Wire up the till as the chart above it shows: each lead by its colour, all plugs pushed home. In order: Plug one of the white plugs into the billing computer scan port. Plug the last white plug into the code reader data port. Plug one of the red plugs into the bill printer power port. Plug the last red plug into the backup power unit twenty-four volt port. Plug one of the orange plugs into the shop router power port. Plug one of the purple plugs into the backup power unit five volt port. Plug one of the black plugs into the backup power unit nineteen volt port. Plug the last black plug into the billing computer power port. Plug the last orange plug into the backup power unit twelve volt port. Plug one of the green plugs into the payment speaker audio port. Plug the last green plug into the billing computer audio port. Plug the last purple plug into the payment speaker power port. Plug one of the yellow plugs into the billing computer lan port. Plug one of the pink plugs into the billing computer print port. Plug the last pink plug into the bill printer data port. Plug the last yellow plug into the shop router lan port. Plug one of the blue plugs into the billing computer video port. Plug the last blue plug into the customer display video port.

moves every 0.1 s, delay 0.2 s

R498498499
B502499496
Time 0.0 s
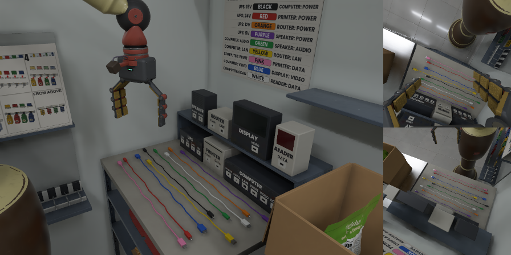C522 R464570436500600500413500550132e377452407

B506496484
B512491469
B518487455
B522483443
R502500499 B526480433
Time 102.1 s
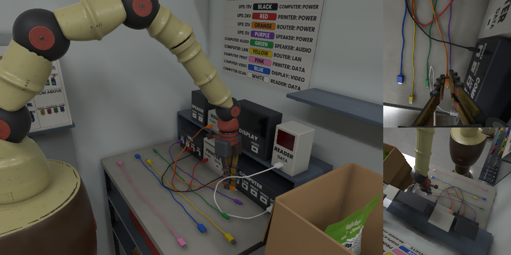C522 R530639468506600495565500576011e461492439

R440482497501487501500
R438486490500487501500
R438490488500488502500
R438493487500487502500
R438495488500487502500
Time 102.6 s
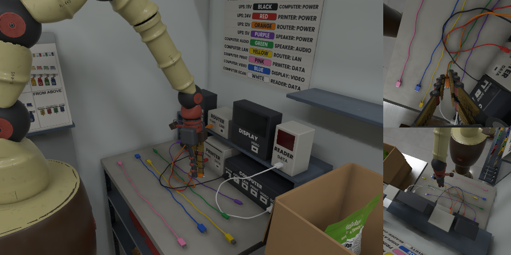C522 R501631468508600497547499588011e445479438

R438496494500487501500
R438496502500487501500
R441497515500487501500
R446498527500487501500
R452499538500487502500
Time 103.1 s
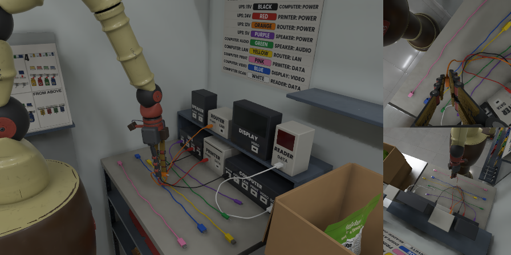C522 R466629468508600499522500598011e423468436

R458500545500487502500
R465500551501487502500
R472500554501487501500
R482501558501487501500
R492503560501487501500
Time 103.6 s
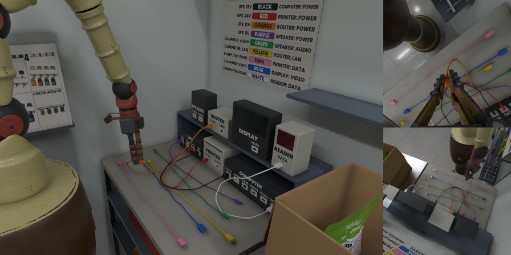C522 R445629493508600499498501600011e413470448

R506504559501487501500
R519506556502487501500
R531507553502487501500
R538508549501487500500
R543510545501487500500
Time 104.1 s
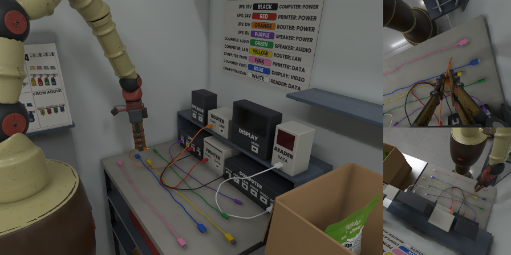C522 R448632521507600500477501597011e415478462

R544512541502487500500
R543515534502488499500
R541516528502489499500
R536515522501491499500
R530514517501493499500
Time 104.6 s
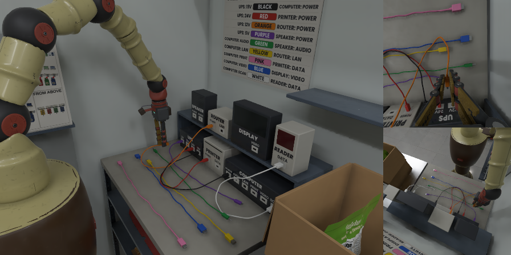C522 R472640545505600502453501588011e431497478

R524512513501495499500
R519510509501497499500
R514504506
R509501504
R506498503
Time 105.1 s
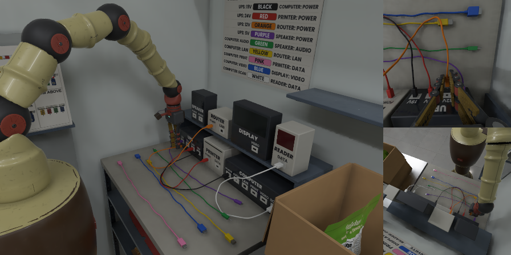C522 R484647552505600503446501584011e438508483

R504499501
R503498500
R502498500
hold
hold
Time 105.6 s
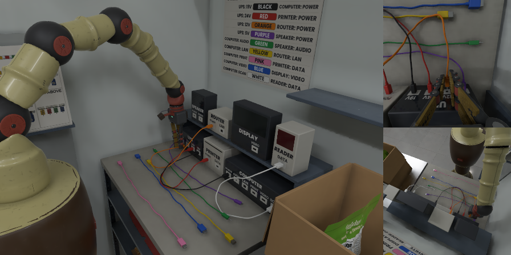C522 R487647553506600503446500584011e439509483

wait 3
R500497497
hold
hold
R500498498
hold
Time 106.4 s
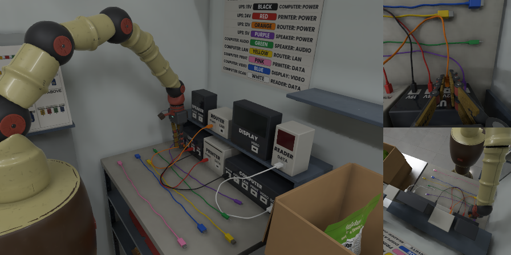C522 R487647553506600503446500584011e439509483

hold
R502498499501499500500
R503498499501498500500
R504498500
R503498501
R504498501
R505499501
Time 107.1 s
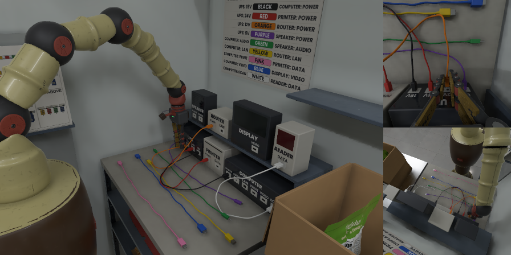C522 R488647554506600504445500583011e440510483

R507499503
R509499504
R511499506
R513499507
hold
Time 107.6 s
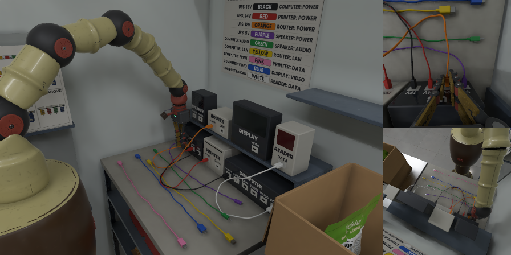C522 R490646555505600503445500583011e441513484

hold
R504499501
R500499499
R499499498
R500498499
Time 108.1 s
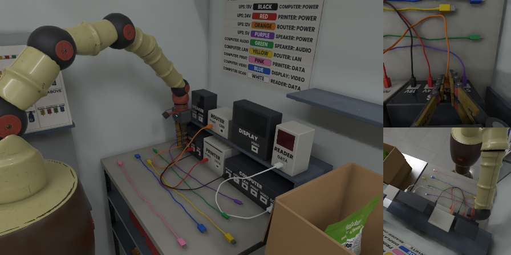C522 R490647555504600503445500583011e442513484

hold
hold
R501498499501500499510
R501498499501500499509
hold
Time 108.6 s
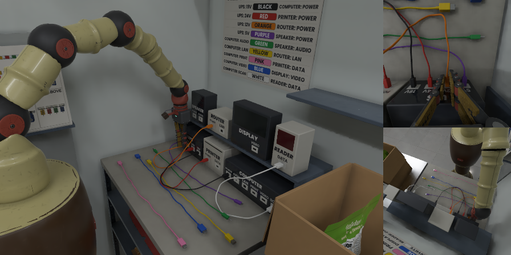C522 R490647555505600504445500583011e441512484

hold
hold
hold
R498498497500500500500
hold
